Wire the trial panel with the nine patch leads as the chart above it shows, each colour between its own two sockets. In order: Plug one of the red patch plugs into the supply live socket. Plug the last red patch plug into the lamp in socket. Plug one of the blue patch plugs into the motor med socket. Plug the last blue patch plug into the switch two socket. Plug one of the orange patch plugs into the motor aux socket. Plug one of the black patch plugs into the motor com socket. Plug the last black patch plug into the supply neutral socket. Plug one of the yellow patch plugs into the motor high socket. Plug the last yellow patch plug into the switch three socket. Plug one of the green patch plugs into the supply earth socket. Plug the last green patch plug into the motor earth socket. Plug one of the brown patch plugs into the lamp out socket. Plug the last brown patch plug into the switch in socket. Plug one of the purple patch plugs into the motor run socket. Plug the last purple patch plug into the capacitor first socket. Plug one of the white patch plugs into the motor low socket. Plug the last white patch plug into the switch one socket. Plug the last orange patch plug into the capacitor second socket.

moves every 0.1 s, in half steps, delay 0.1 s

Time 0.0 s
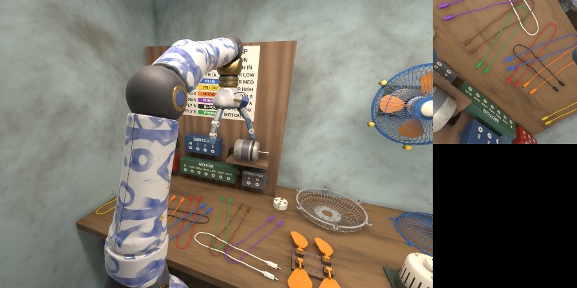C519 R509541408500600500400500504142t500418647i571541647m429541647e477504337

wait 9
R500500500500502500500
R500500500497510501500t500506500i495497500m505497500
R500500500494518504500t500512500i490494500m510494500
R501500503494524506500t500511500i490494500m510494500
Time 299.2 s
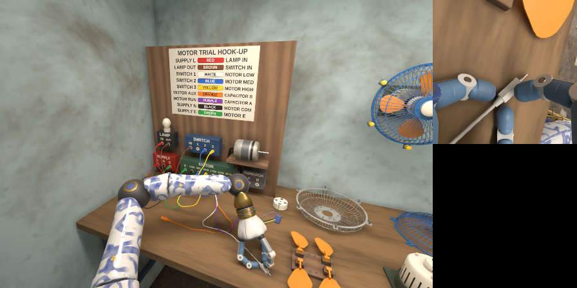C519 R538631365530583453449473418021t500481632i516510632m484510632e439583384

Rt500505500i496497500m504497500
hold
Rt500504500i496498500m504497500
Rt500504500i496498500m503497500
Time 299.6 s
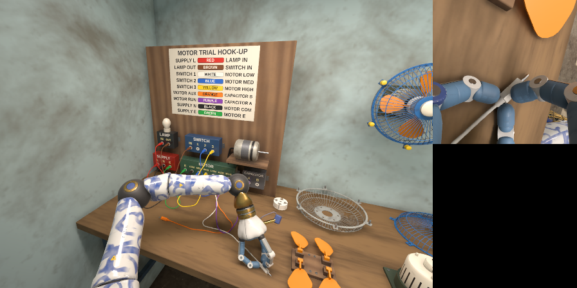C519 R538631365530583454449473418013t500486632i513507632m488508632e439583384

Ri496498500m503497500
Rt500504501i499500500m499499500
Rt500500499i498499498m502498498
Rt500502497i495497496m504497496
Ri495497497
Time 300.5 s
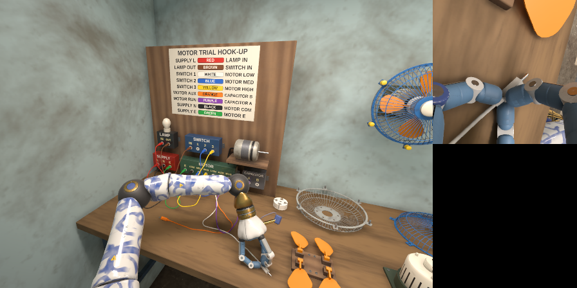C519 R538631365530583453449472419007t500488632i508505630m490507633e439584384

R500486500t500503498i501501502m503497497
R500480500i498499499m504497497
R500474500t500502499m503498498
R500464500
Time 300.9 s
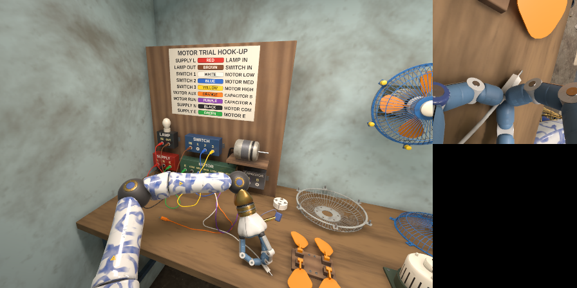C519 R538628365530583453449472419005t500489632i508505631m491506632e439583383

R500462500
R500474500
hold
hold
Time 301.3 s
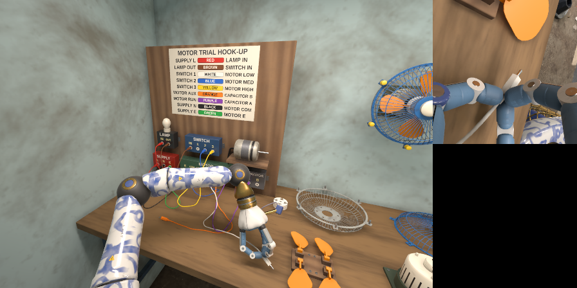C519 R538622365530583453449472418004t500489632i507504630m491506632e440580382

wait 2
R496480505500496500500t500503498i498498499m504497497
R490460511500492500500i497498499
R480450523498484499500t500504498
R469452534496476499500i499500500
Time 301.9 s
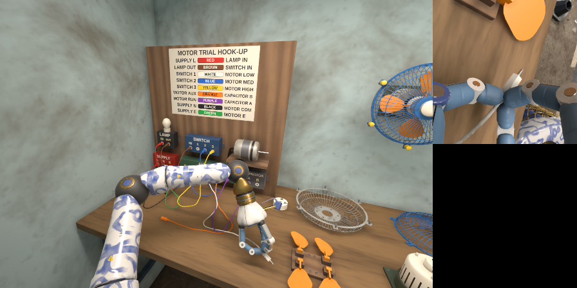C519 R537618366532583454452472417003t500489632i506503630m491506632e439578381

R459452547496466499500i498499499m504496497
R449452557497458497500
R442454565496450494500
R438458570496448494500
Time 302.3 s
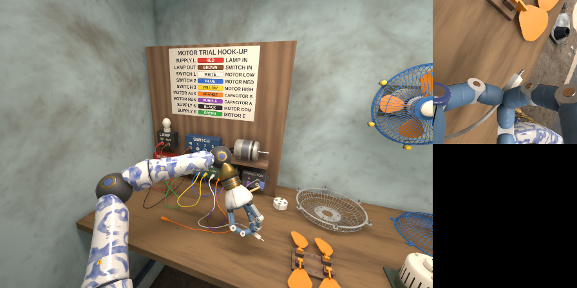C519 R531609374541582459469471410002t500490632i506503630m491506632e427574375

R434460575495446496500
R435462573498444495500t500504497i498499498m505495496
R435464573498444495500t500505497i497498498m506495495
R434468575498444495500i496498497
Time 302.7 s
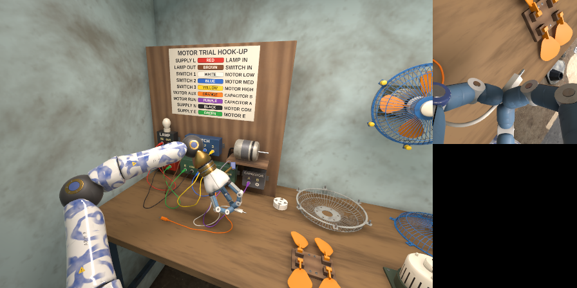C519 R516598392559578480509468406002t500490632i505503630m491506632e412570364

R438470576500444494500t500506497m508495495
R438470576500444494500
R437470578502444494500t500505497i497498498m507495495
R437472580502444494500t500506497i496498498m508494494
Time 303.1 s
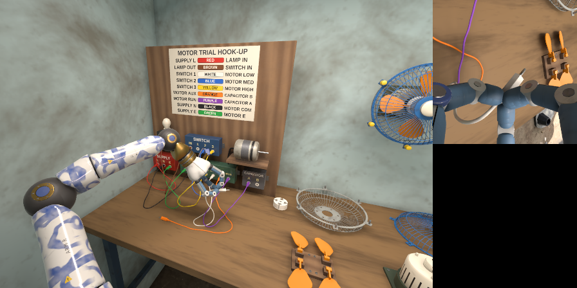C519 R502591409566575505545466417001t500490632i505503629m492506633e404565352

R440472577502444494500t500506496i495497497
R442474577504444495500
R444476582504444495500
R446478585504444495500
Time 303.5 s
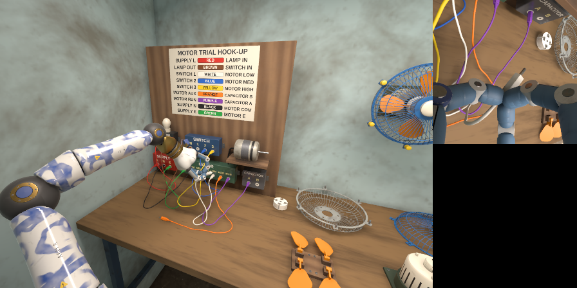C519 R488585427561572533573464442001t500490633i505503630m492506633e403559342

R449480586505446498500
R454482586505448498500
R463488583505456498500
R472494581504462499500
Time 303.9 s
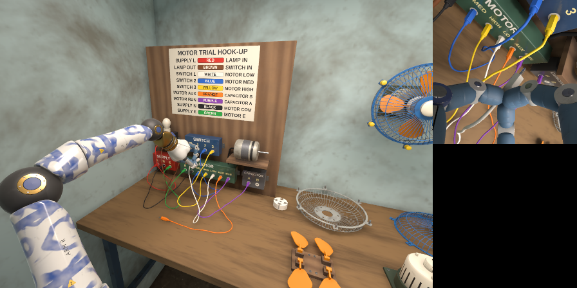C519 R478581443548569554588463469001t500490633i505503630m492506633e411551339

R484500573504470499500
R493504565504476499500
R502508551504486501500
R509510541501492503500
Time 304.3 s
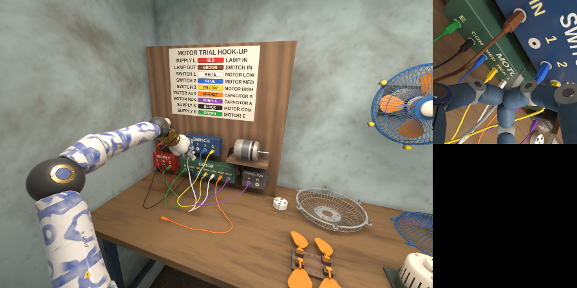C519 R471580460534567566592461492001t500490633i505503630m492506633e419549346

R509506524
Rt500506496i496497497
R503500499502500501500t500505497i497498499m506495495
hold
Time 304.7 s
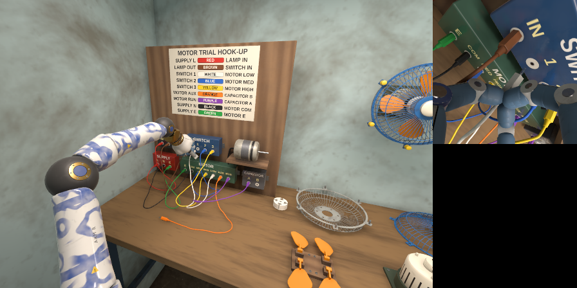C519 R472581467530567568592462496001t500490633i505503630m492506633e423550350

hold
R500500500
hold
hold
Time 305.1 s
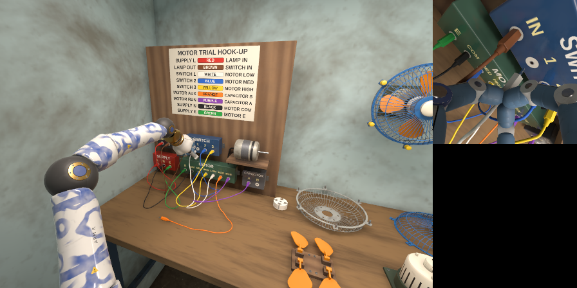C519 R472581467530566569593462496001t500490633i505503630m492506633e423550350

R501496503497502501500
R502492505493504502500
R504492508490504503500
R504494508492504504500
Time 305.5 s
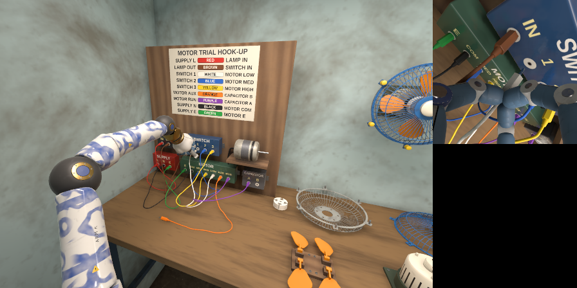C519 R473581468530569566593463496001t500490633i505503630m492506633e423551352

R504496508495502502500
R504500508
R504500508
R504500508
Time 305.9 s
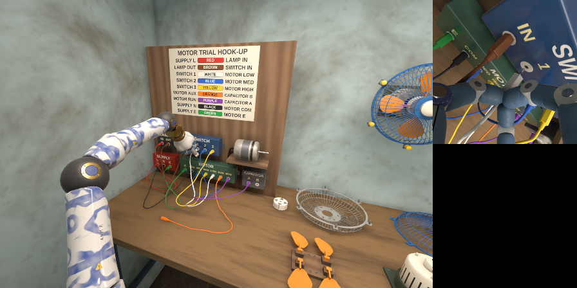C519 R473580470530571563593464496001t500490633i505503630m492506633e425553356

R503498510
R503498510
R504500508
R504502508i496498498m507495495
